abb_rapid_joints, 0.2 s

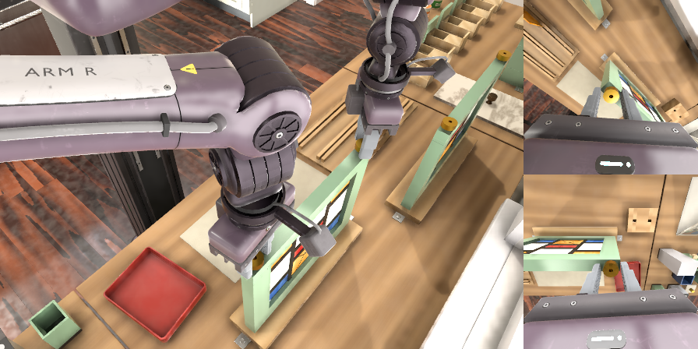R joints 89 37 -104 104 -76 -4 151, 446 -141 281, 0 0 -100, 9 -100 0, 34. L joints 111 29 -133 108 -54 8 -155, 445 146 280, 0 0 -100, 65 -76 0, 34. Torso joints 945. Base. Camera 615 -325 766, -41 48 -77, 76 65 0
T_ROB_R: MoveAbsJ [89.4,37.0,-104.5,103.8,-75.7,-4.0,151.2], vmax, fine, tool0;
T_ROB_R: g_MoveTo 34.0;
T_ROB_L: MoveAbsJ [110.7,28.5,-132.8,107.8,-53.8,7.9,-154.6], vmax, fine, tool0;
T_ROB_L: g_MoveTo 34.0;
Set_torso [944.8];
Set_base [0.0,0.0,0.0];

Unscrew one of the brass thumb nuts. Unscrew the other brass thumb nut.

T_ROB_R: MoveAbsJ [89.4,37.0,-104.4,103.8,-75.7,-3.9,151.2], vmax, fine, tool0;
T_ROB_R: g_MoveTo 0.0;
T_ROB_L: MoveAbsJ [110.7,28.4,-132.7,107.7,-53.8,8.0,-154.6], vmax, fine, tool0;
T_ROB_L: g_MoveTo 0.0;
